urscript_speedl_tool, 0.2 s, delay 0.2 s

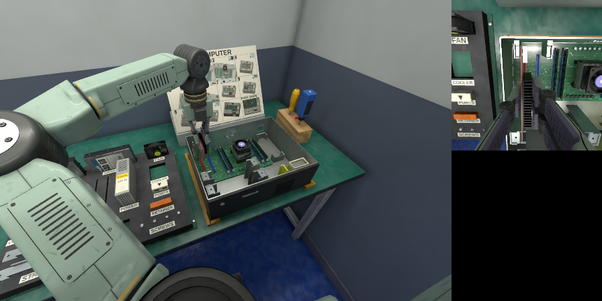R -86 392 468, -1 100 0, 93 1 37, 13. Base. Camera 512, 0 69 72, 100 0 0

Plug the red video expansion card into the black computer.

speedl(in_tool([0.001, -0.001, 0.097, 0.00, 0.00, 0.00]), a=5)
rq_move(255)
set_base([0.000, 0.000, 0.00])
